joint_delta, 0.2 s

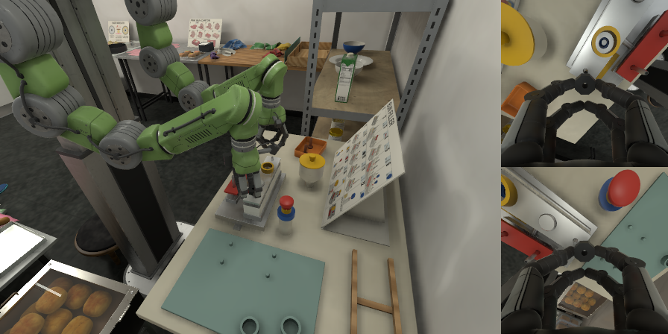R joints -18 -7 50 72 116 153 -174, 473 -69 152, 0 0 -100, 61 -79 0, 24, tips 18 -20 146, 18 20 146, -18 7 142, -18 -7 142. L joints -3 -8 42 85 104 165 139, 467 177 151, 0 0 -100, -85 -52 0, 24, tips 19 20 146, 18 -20 146, -18 -7 142, -18 6 142. Torso joints 790. Camera 682 -530 633, -31 72 -62, 93 35 -5

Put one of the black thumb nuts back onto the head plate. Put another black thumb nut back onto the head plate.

R486424668347606366499485t500511496i500484494m500498499r500502499 L486512476510503497640485t500487495i500517494m500503498r500497498
